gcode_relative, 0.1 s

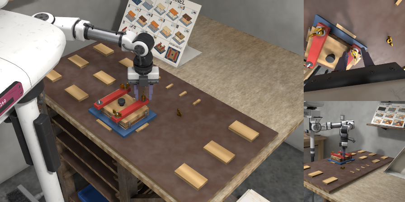R 625 -222 974, 0 0 -100, 40 -92 0, 40. Base. Camera -378 -644 1837, 72 28 -63, 36 -93 0

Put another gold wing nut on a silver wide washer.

G91 G1 X3.3 Y-0.2 Z0.1 A0.1 B0.0 C0.3 S39.9
